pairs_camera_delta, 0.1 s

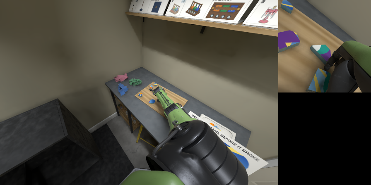R 224 70 966, 0 71 71, 72 -49 49, 40, tips 15 9 125, 15 84 125, 6 43 75, -10 40 66. Base. Head -40 45. Camera 765, 0 -71 -71

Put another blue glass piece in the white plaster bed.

position x=+0 y=+0 z=+0 rotation rx=+0.1 ry=-0.1 rz=+0.1 grip=-1 thumb thumb_x=+0 thumb_y=+0 thumb_z=+0 index index_x=+0 index_y=+0 index_z=+0 middle middle_x=+0 middle_y=+0 middle_z=-1 ring ring_x=+0 ring_y=+0 ring_z=+0 | base forward=+0 left=+0 turn_left=+0.0 | head pan=+0.2 tilt=+0.0
